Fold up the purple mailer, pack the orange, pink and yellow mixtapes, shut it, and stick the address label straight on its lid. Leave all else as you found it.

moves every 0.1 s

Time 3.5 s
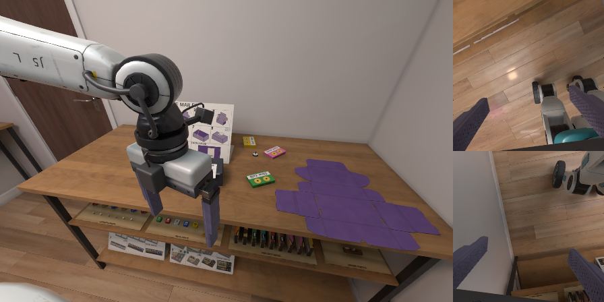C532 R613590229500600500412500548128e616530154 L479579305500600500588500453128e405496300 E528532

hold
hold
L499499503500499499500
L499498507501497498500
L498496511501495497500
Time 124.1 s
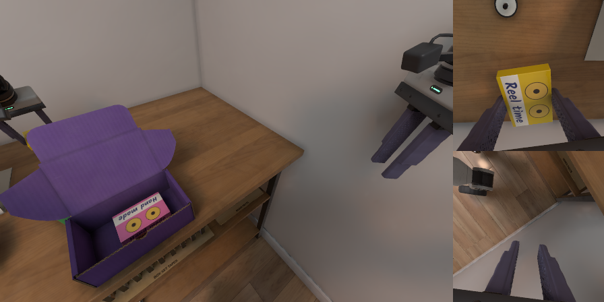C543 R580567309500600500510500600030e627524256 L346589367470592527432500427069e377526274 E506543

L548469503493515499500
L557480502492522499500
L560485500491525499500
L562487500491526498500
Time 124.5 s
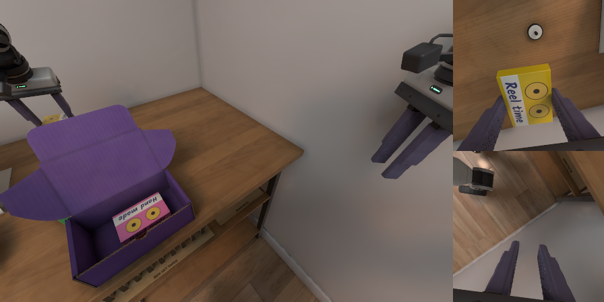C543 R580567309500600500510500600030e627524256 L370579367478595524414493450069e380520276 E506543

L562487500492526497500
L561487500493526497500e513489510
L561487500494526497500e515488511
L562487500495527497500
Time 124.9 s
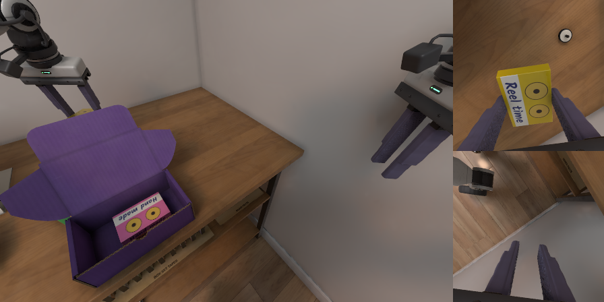C543 R580568309500600500510500600030e627524256 L397573367491598520401493488069e386515281 E506543

L562487500496527496500
L561488499496527496500
L561487500497526496500
L561486500498526496500
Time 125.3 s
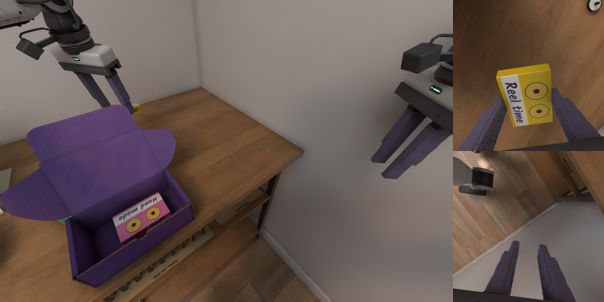C543 R580568309500600500510500600030e627524256 L424567367503599516404499529069e394513288 E506543

L561486500499527495500
L560487500500527495500e526494515
L561487499501526495500e527494514
L561487498502526494500e528495514
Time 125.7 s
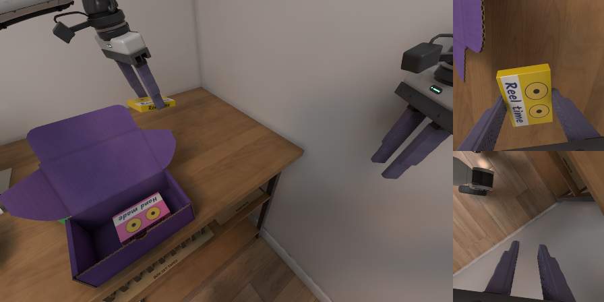C543 R580568309500600500510500600030e627524256 L451562367516598511424505565069e406511295 E506543

L561490495502525494500e526499512
L561493491503524494500
L560497485503523495500
L558500480503521495500
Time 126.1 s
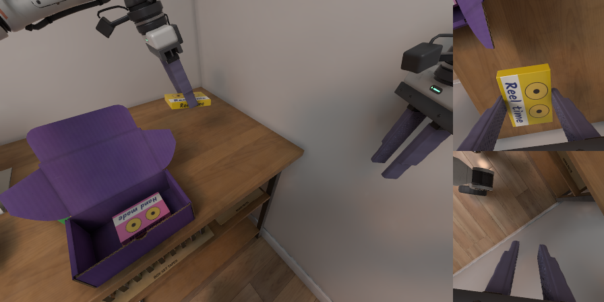C543 R580568309500600500510500600030e627524256 L477558363527596507454507588069e416511299 E506543

L555504475503518495500
L552508470503516495500
L549512465503514495500
L545515463502512496500e504502502
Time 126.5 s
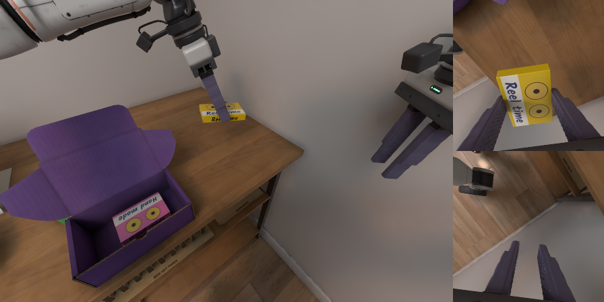C543 R580568309500600500510500600030e627524256 L501562350534594504478504597069e420513301 E506543

L543516461502511497500
L543517460502510497500
L542518460502510496500
L539517463502509496500
